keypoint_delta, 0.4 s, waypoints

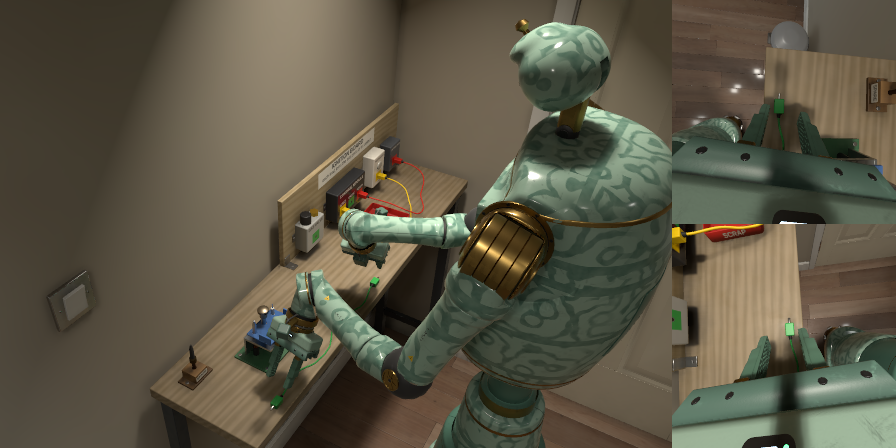R 114 1035 1258, 21 86 47, 92 -1 -39, 40. L -96 1063 896, -32 87 -38, -77 0 64, 40. Base. Camera 1982, 1 59 81, 100 -2 0

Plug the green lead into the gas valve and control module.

R504516503503500498495500502 L500507495504500499497501504 B500500500
